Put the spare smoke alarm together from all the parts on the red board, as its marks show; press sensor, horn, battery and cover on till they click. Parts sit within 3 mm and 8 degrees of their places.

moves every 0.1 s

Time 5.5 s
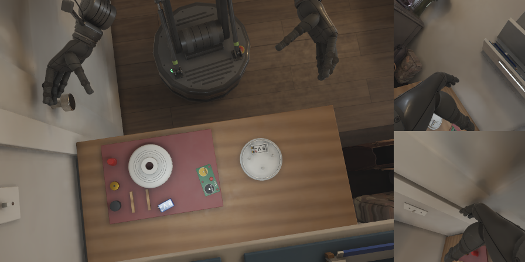C583 R420689297517504402404523484096t515488623i521606624m504606625r487607622l472604602e417712417 L559667312448504415415496552096t515512623i521394624m504394625r487393622l472396602e587719417

R501499499 L501500499
B501505500
B505516500
B510531500
B514544500
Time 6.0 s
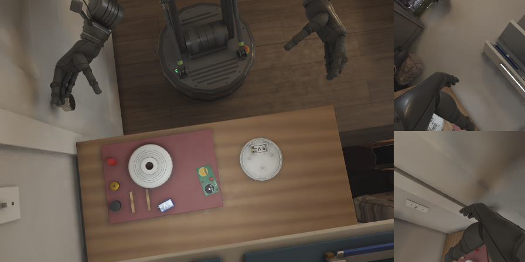C583 R428689297517504402404523484096t515488623i521606624m504606625r487607622l472604602e424712417 L566667312448505415415496552096t515512623i521394624m504394625r487393622l472396602e594719417

B516552500
B516552500
B515546500
B511534500
B506518500
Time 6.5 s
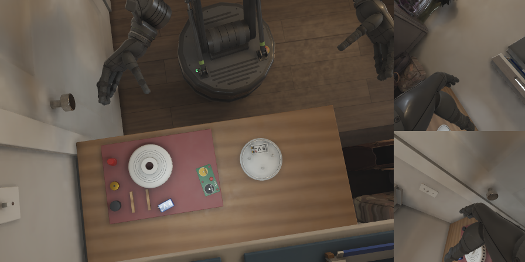C583 R456688297517504402404522484096t515488623i521606624m504606625r487607622l472604602e450712417 L594668312448504415415495552096t515512623i521394624m504394625r487393622l472396602e620719417

hold
hold
hold
hold
hold
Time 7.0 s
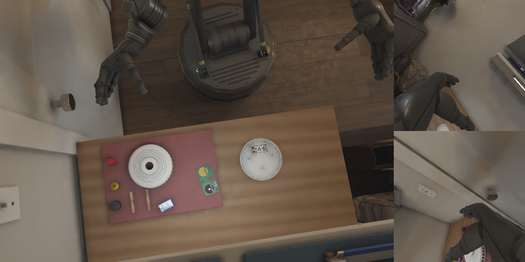C583 R453689297517504402404523484096t515488623i521606624m504606625r487607622l472604602e451712417 L592667312448505415415496552096t515512623i521394624m504394625r487393622l472396602e621719417

hold
hold
hold
hold
hold
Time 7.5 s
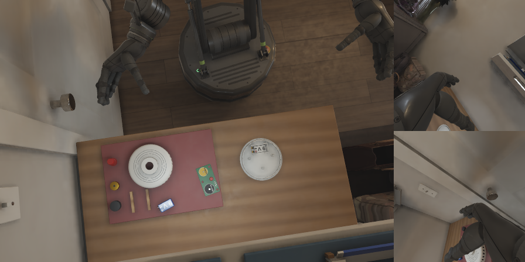C583 R454689297517504402404523484096t515488623i521606624m504606625r487607622l472604602e451712417 L593667312448505415415496552096t515512623i521394624m504394625r487393622l472396602e621719417

hold
Ri499500500m500493500r500499500
Ri497500500m500467494r500480501l501492504
Ri495500500m501444473r501448487l503463506
Ri495500500m502448456r502437457l507439486
Rm501471460r502457447l507445457
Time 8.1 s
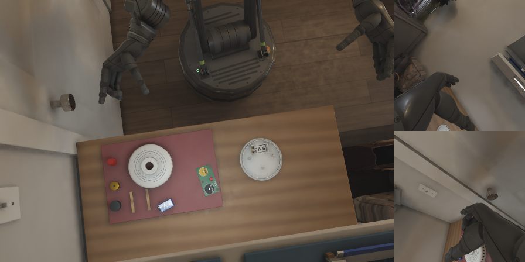C583 R454689297517504402404523484076t515488623i517605624m505552601r488555608l474566608e451712417 L593667312448504415415496552096t515512623i521394624m504394625r487393622l472396602e621719417

Rm501491478r502485460l504472453
Rm501498493r501498486l501496471
Rm500500494r500500498l500501493
Rm500500495r500500498l501500498
Rr500501497l500500498
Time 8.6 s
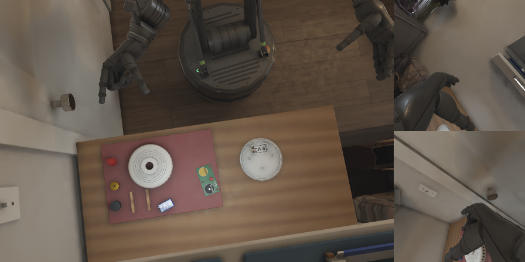C583 R454689297517504402404523484072t515488623i515605624m506544576r490540570l479539562e451712417 L593667312448504415415496552096t515512623i521394624m504394625r487393622l472396602e621719417

Rr500500498l500500498
Rt500502501i500492502r500500498
R501498499t500507502i500487502e503502500
Rt500512501i500484501e507504500
Rt500513501i500488500
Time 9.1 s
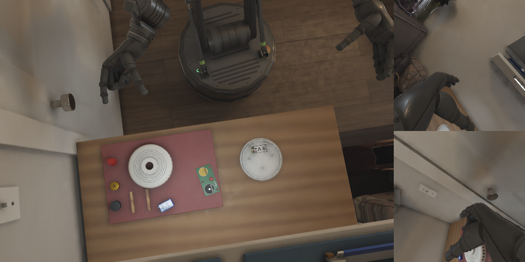C583 R454688297517504402404523484060t515493624i515593626m506543574r490540566l479539560e452712417 L593667312448505415415496552096t515512623i521394624m504394625r487393622l472396602e621719417

Rt500510500i500490500
Ri500488500
R501499499t500503498i500488500
Rt500508500i500489500
Rt500511500i500488500
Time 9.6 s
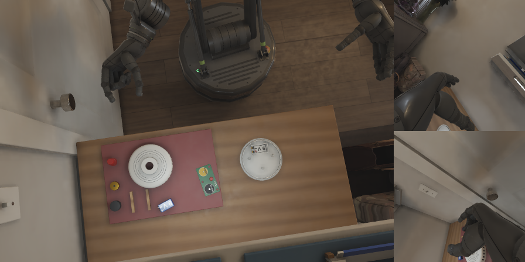C583 R454688297517504402404523484040t515505624i515577626m506543574r490540566l479539560e453713417 L593667312448504415415496552096t515512623i521394624m504394625r487393622l472396602e621719417

Rt500511500i500489500
Rt500510500i500494500
R502500499t500510500i500496500
R505502497501499499500t500511500
R511505492501498497500t500505500
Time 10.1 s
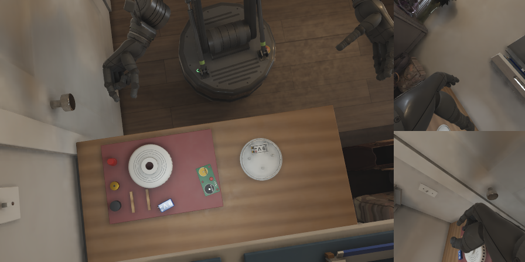C583 R454688297517504402404523484019t515521625i515565626m506543574r490540566l479539560e453713416 L593667312448504415415496552096t515512623i521394624m504394625r487393622l472396602e621719417

R518509486502496495500t501514496i502485495m500500499r500500498l500501499e502505486
R526512481503495494500t500502500i500499500m500500501r500500499e501505480
R533515477504493493500t500505499i500496499m500501500e501506475
R541517473505491492500t501514496i502489496m500500498r500500499l500500498e503507469
R549518471507489492500t500499500i499503500m500501500r500500501l500499501e503506464
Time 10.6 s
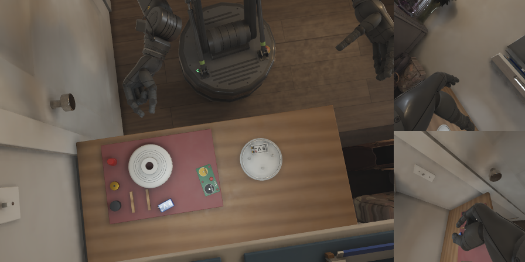C583 R467695288527506404409534477006t515530624i516559624m506544574r490540565l479540559e455716405 L593667312448505415415496552096t515512623i521394624m504394625r487393622l472396602e621719417

R556517471508488493500t500497502i499508502m500500501e503504459
R563518472508487495500t499492503e504502455
R567518474509486496500e504500452
R567516477510485498500e504495450
R566515480511485501500e504491448
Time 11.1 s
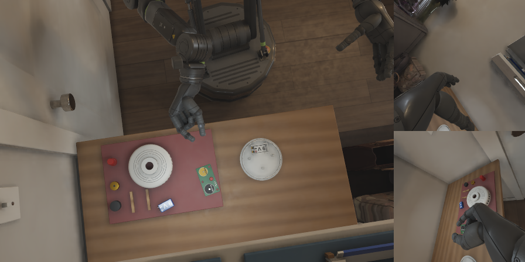C583 R503706273551517416421548462009t515530625i516564626m506544575r490540566l478539560e458717381 L593667312448505415415496552096t515512623i521394624m504394625r487393622l472396602e621719417

R562516483511486505500e504486447
R555517485510487508500e503483447
R546516487510489510500e502479449
R535517488510491513500e502475451
R522515488509493515500e501471455
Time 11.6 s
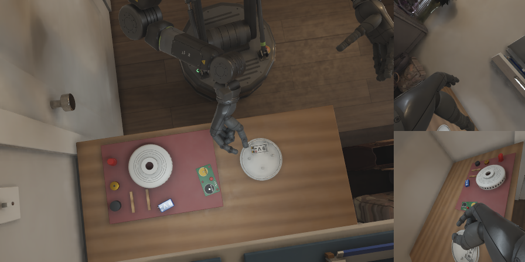C583 R530715266562540432423544455009t515530625i516564626m506544575r490540566l478539560e460708355 L593667312448505415415496552096t515512623i521394624m504394625r487393622l472396602e621719417

R510515486508496517500e500469459
R499512485506499517500e500468463
R490509483505501517500e499468467
R482506483504503517500e499469472
R476502482503504516500e499470476
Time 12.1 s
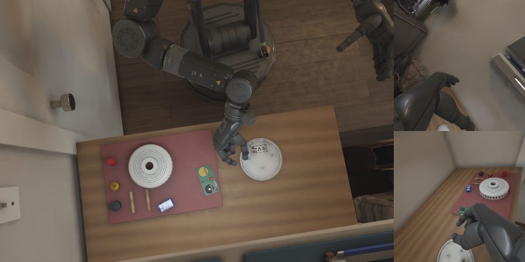C583 R529723259549562439414526457009t515530625i516564626m506544575r490540566l478539560e460692336 L593668311448505415415496552096t515512623i521394624m504394625r487393622l472396602e621719417

R473499483503505515500e498472480
R472497485502506513500e498476484
R474495487501506511500e498479487
R477494489500505509500e498482490
R482494492500504507500e499487493
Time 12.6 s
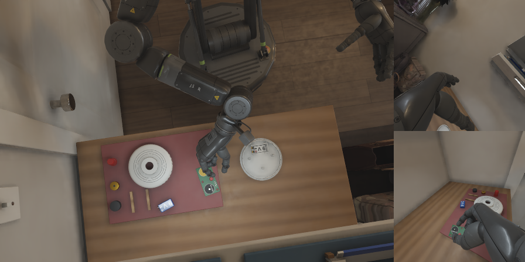C583 R514723250527573437406505467009t515530625i516564626m506544575r490540566l478539560e459679328 L593668311448505415415496552096t515512623i521394624m504394625r487393622l472396602e621719417

R488495495500503505500e499491496
R494497498
hold
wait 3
R501498501
R501497502
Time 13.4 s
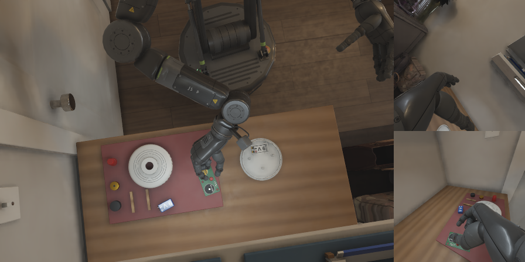C583 R510721248520574436405500470009t515530625i516564626m506544575r490540566l478539560e459677327 L593667311448505415415496552096t515512623i521394624m504394625r487393622l472396602e621719417

hold
hold
hold
R498494508
R496492515
R496507516500501500500
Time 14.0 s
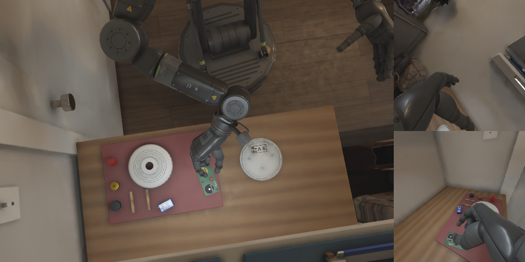C583 R509720250520574436405500470009t515530625i516564626m506544575r490540566l478539560e457676328 L593668311448505415415496552096t515512623i521394624m504394625r487393622l472396602e621719417

R498526510
R501539500e509513503
R504540490e516512500
R505535487
R504527490
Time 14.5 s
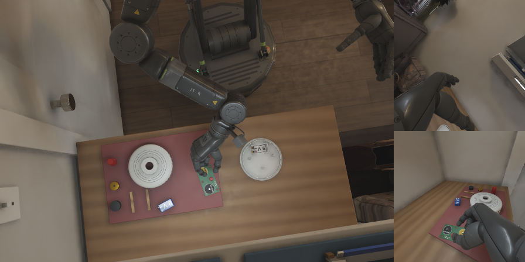C583 R509737250520574436404500471009t515530625i516564626m506544575r490540566l478539560e462683329 L593667311448505415415496552096t515512623i521394624m504394625r487393622l472396602e621719417

R502514495
hold
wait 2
R500499501
hold
hold
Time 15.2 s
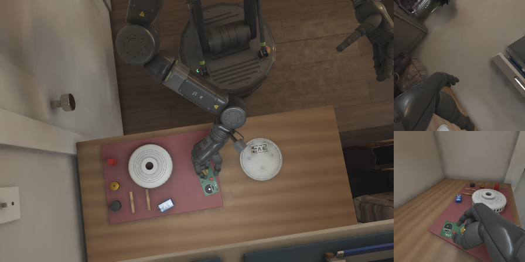C583 R510741248520574436404500471009t515530625i516564626m506544575r490540566l478539560e464685329 L593667311448505415415496552096t515512623i521394624m504394625r487393622l472396602e621719417

R500499500
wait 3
R501502500
R501506498
R501508497
R501508497
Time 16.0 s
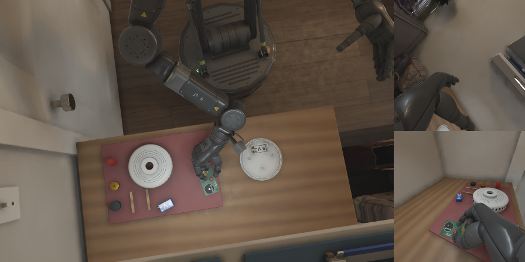C583 R510743247520574436404500471009t515530625i516564626m506544575r490540566l478539560e465685329 L593667311448505415415496552096t515512623i521394624m504394625r487393622l472396602e621719417

R501508497
R502507497
R501504499
hold
R500499501
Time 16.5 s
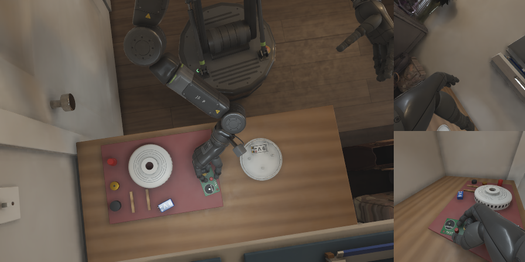C583 R510747245520574436404500471009t515530625i516564626m506544575r490540566l478539560e468687330 L593667311448505415415496552096t515512623i521394624m504394625r487393622l472396602e621719417

hold
Rt500504500i500497500
Rt500506500i500495500
R500500501i500494500
Ri500494500
Rt500499500i501494500
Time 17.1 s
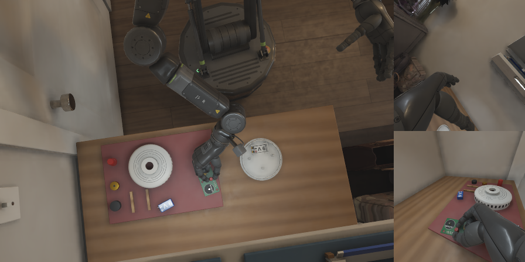C583 R510747245520574436404500471003t515534625i516558626m506544575r490540566l478539560e468687330 L593667312448505415415496552096t515512623i521394624m504394625r487393622l472396602e621719417

Rt500502499i501496499
R501500500501499500500t501507498i501494498m500500499r500500499l501501499
Rt501511497i501493497m500500497r500500497l501500497
R501499501500500500500
R501497501m500500497r500500497l501500497
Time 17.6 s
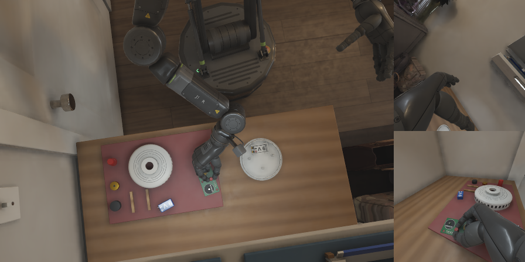C583 R510747246520575436405500470001t515535624i516557626m506544572r490540563l479539557e468687330 L593667311448505415415496552096t515512623i521394624m504394625r487393622l472396602e621719417

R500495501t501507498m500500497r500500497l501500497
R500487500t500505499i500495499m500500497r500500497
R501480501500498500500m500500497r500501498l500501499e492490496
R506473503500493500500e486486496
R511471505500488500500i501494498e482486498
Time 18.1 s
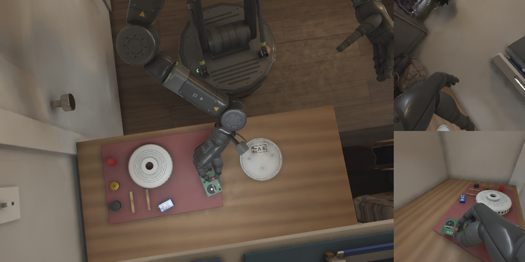C583 R512738246524575438407500464001t515535625i516558626m506544568r490541560l479540555e464683329 L593667311448505415415496552096t515512623i521394624m504394625r487393622l472396602e621719417

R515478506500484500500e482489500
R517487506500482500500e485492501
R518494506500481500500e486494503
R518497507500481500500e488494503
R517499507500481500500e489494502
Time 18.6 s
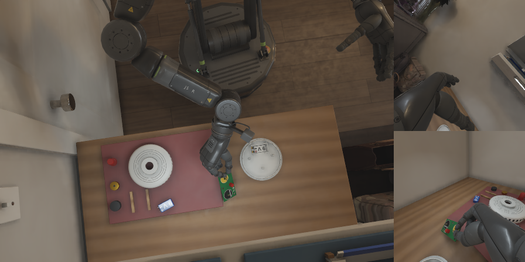C583 R522734250542575449423500436000t515538624i517553624m506544568r490541560l479540555e457679329 L593667311448505415415496552096t515512623i521394624m504394625r487393622l472396602e621719417

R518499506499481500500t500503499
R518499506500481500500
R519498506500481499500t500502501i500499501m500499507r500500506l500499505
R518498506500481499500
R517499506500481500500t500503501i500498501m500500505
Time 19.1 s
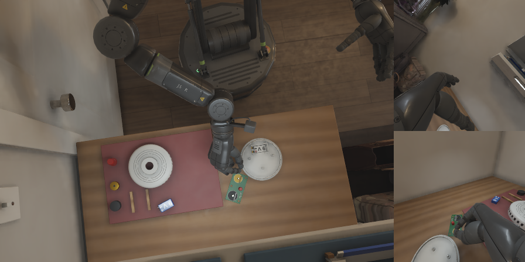C583 R531734253556575464446500416000t515539625i516553626m506543573r490540565l479539559e453677330 L593667311448505415415496552096t515512623i521394624m504394625r487393622l472396602e621719417

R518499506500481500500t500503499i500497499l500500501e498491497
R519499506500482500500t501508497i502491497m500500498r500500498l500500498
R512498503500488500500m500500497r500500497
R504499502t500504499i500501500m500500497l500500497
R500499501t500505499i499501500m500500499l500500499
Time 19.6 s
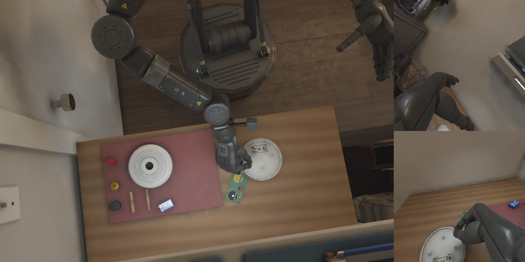C583 R538734255563575479469500405000t515538625i517549625m506544571r490541563l479539557e452673329 L593668311448505415415496552096t515512623i521394624m504394625r487393622l472396602e621719417

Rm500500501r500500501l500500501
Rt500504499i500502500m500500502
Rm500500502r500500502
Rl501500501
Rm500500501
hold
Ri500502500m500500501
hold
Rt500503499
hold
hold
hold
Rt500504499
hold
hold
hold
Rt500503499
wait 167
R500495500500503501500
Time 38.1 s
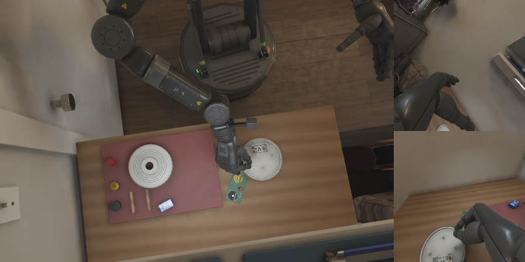C583 R538734255563575479468500405000t514538625i517550625m506543574r491541565l479539559e452674329 L593667311448505415415496552096t515512623i521394624m504394625r487393622l472396602e621719417

R499492498500507501500t500499499i499506501
R499492497500511502500t500493499i498512501
R499495496501515503500t500490499i498516500
R499496495502517503500i499512499
R498497494502518503500
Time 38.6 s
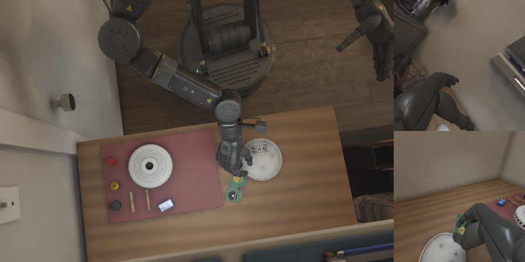C583 R536731252554577468449500414008t514530624i516563625m506543574r491541565l479539559e457675327 L593667311448505415415496552096t515512623i521394624m504394625r487393622l472396602e621719417

R498498494501518503500i499502500e520503493
R498499494501518502500t501500500e523503492
R498498494502519502500
R498498494503519502500
R499499494503518503500
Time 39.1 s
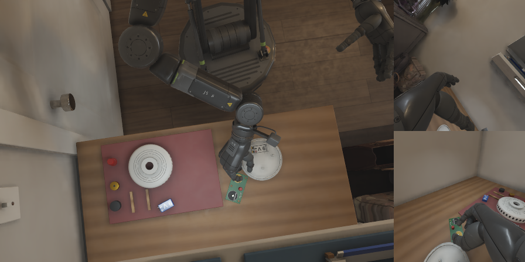C583 R534731248538581455423501436011t515529624i515565625m506543574r491541565l479539559e469677324 L593668311448505415415496552096t515512623i521394624m504394625r487393622l472396602e621719417

R499500493502518503500
R499501492502518502500
R498504492502518501500t500501500
R499510490503517501500
R500517488503516501500
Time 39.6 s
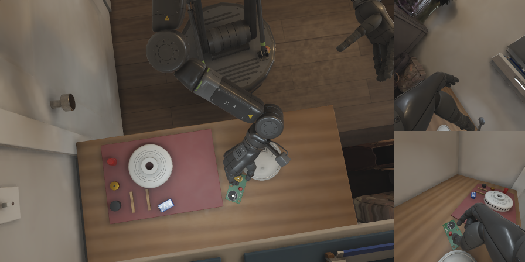C583 R533734243520584450407500464010t515529624i515565625m506543574r491541565l479539559e485679322 L593667311448505415415496552096t515512623i521394624m504394625r487393622l472396602e621719417

R501520489501511501500
R501520492500506501500
R500513496
hold
hold
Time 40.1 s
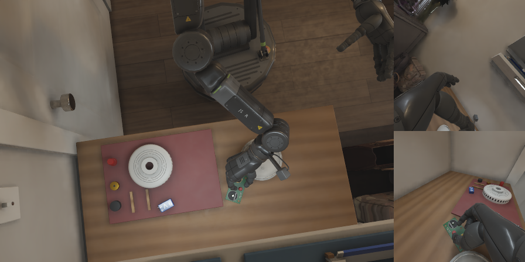C583 R533742239513585449403500474010t515530624i515565625m506543574r491541565l479539559e498681323 L593668311448505415415496552096t515512623i521394624m504394625r487393622l472396602e621719417

hold
hold
hold
R500503499
R500507498
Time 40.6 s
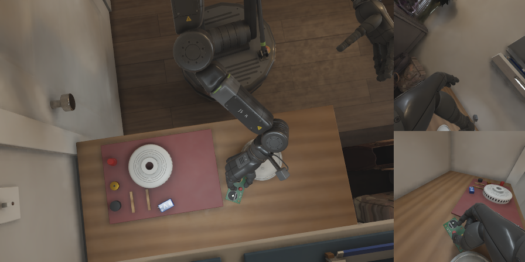C583 R533743239513585449403500474010t515530624i515565625m506543574r491541565l479539559e498681324 L593668311448505415415496552096t515512623i521394624m504394625r487393622l472396602e621719417

R500509498
R500509498
R501508498
R500508499
hold
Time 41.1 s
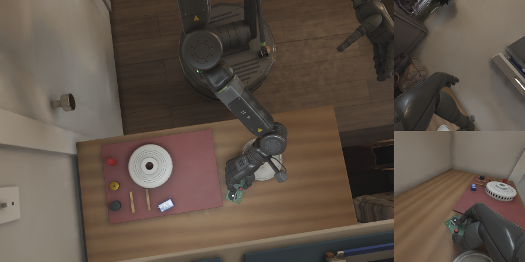C583 R533748237513585449403500474010t515530624i515565625m506543574r491541565l479539559e504682325 L593668311448505415415496552096t515512623i521394624m504394625r487393622l472396602e621719417

hold
R499499500
hold
hold
R500499501t500502500i500498499
R500500501t500506499i501493498m500500497r499500498l500501498
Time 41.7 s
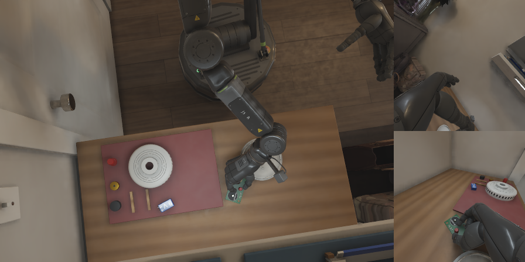C583 R533749237513585449403500474008t515530624i515564625m506543574r491541565l479539559e504682325 L593668311448505415415496552096t515512623i521394624m504394625r487393622l472396602e621719417

Rr499500497l500500497
Rm500500497
Rt500501500i500498500m500500497r500500497l500500498
Rt500499500i500500501m500500497r500500497l500501498
Rt501500500m500500497r500501498
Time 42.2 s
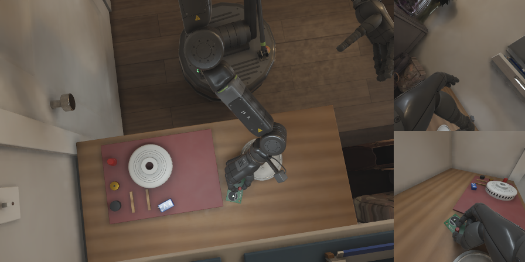C583 R533749237513585449403500474003t515533623i516560624m506544569r490540561l478540555e504682325 L593668311448505415415496552096t515512623i521394624m504394625r487393622l472396602e621719417

R500498501t500501500i500499500
R500497501
R500494501t500502500i500498500
R499487501e491493494
R499480501500498500500
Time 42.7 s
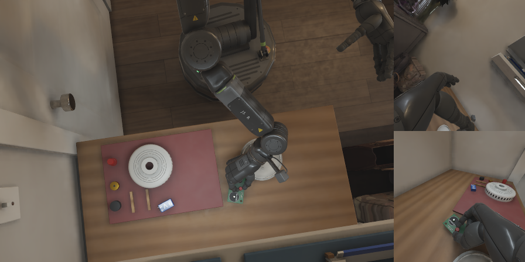C583 R533745237513585449403500474002t515534624i516559625m507543568r490541560l478540555e503681324 L593668311448505415415496552096t515512623i521394624m504394625r487393622l472396602e621719417

R501471502501494500500t500502499i500497499
R502468504501489500500
R503473506500485500500t500502500
R503484507500482500500
R504492507500481499500t500503500
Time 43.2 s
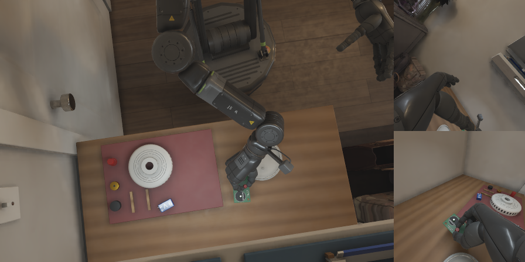C583 R535734240523585453411500455002t515534624i516558625m507543568r490541560l478540555e486678321 L593667311448505415415496552096t515512623i521394624m504394625r487393622l472396602e621719417

R504496507500481499500t500504499
R504498507500482500500i500497499
R504499507500482500500m500501499r500501499e477495501
R504499507500481500500i500496499l500500499
R504498507500481500500
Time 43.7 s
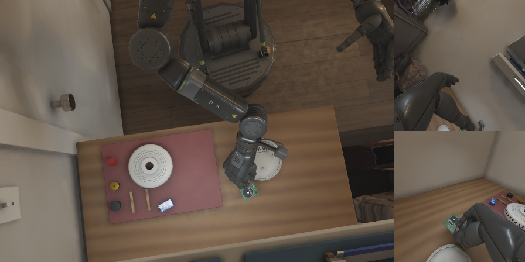C583 R538734243538585464431500427002t515535624i516558625m507544567r490542560l478540554e473676322 L593668311448505415415496552096t515512623i521394624m504394625r487393622l472396602e621719417

R504498507500481500500i501496499r500500499
R505499507500481499500t501504499m500500499
R505499507500481499500i501495499
R505499507500481500500r500500499l501501499e486492502
R504498506499482500500t500505499e488490500
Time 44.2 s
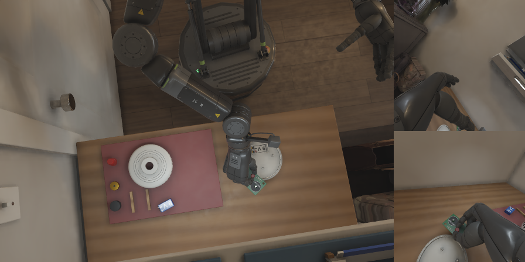C583 R541734247548585479460500408001t516535624i516558625m507544566r490542559l478540554e465674323 L593667311448505415415496552096t515512623i521394624m504394625r487393622l472396602e621719417

R505498506500481500500
R505499507500481500500t500506498i500495498m500500499
R506498507500481500500i501494498
R505498506500481500500
R506498506500481500500r500501499
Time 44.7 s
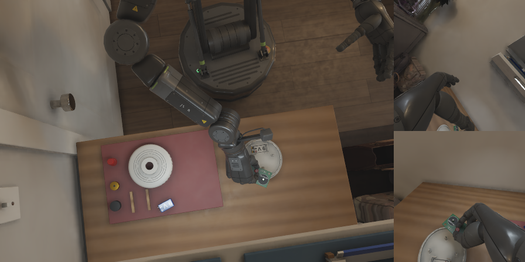C583 R544734250552585497493500400001t515535624i516558625m507544565r490542558l479541553e461669323 L593668311448505415415496552096t515512623i521394624m504394625r487393622l472396602e621719417

R506499507500481500500
R506499507500482500500
R505498506500483500500
R505498506500483500500
R506498506500482500500t501506499m500500499l500500499
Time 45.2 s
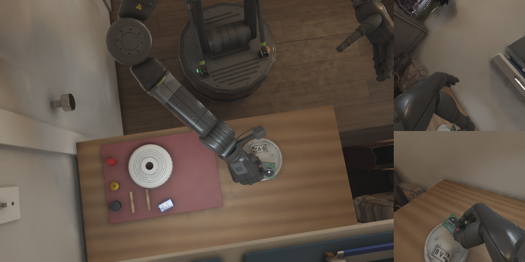C583 R547734254550585515528500404001t515535624i517558625m507544565r490543558l479541553e463662320 L593668311448505415415496552096t515512623i521394624m504394625r487393622l472396602e621719417

R507499507500481500500
R507500507500481500500
R507501508500481499500
R506504507500482499500
R506508507499483500500
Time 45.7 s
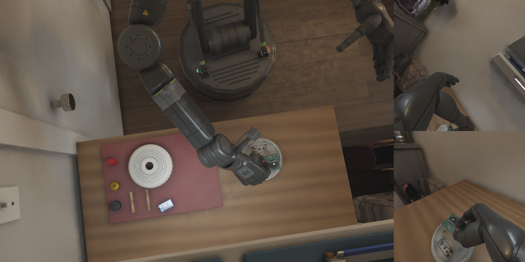C583 R549735258543585531558500418001t515535624i517558625m507544564r490543557l478541552e468671321 L593668311448505415415496552096t515512623i521394624m504394625r487393622l472396602e621719417

R505513506499486500500
R504517504499490500500
R502514503t502506498i500494498
hold
hold
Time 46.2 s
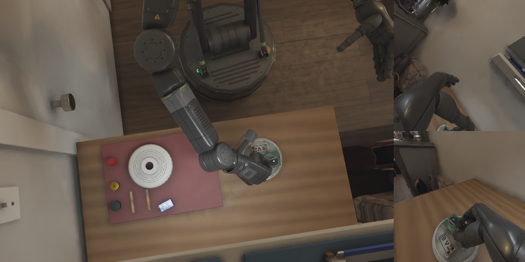C583 R551741259539585535567500426001t516535624i516558625m507544564r490543557l478541552e477677322 L593668311448505415415496552096t515512623i521394624m504394625r487393622l472396602e621719417

hold
hold
R500499501500501501500
R500500501499503502500
R500500502499504502500
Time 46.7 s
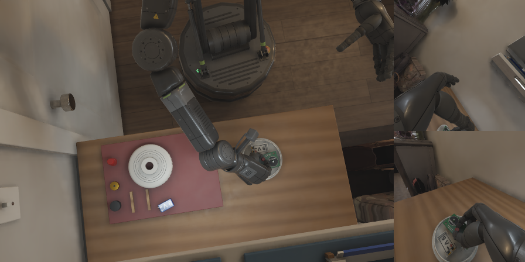C583 R551742259539586534566500425001t516535624i516558625m507544564r490543557l478541552e476676322 L593668311448505415415496552096t515512623i521394624m504394625r487393622l472396602e621719417

R500500502499504502500
R500500502498504501500
R500500502498504501500
R500501502499504502500
R501500501499504502500
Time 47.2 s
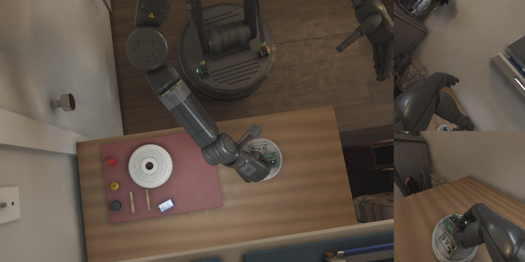C583 R551743259538588529559501419001t516535624i516558625m507544564r490543557l478541552e472675322 L593667311448505415415496552096t515512623i521394624m504394625r487393622l472396602e621719417

R500500502499504502500
R500500502499504502500
R501500502499504502500
R501502502499503502500e500493497
R500505501
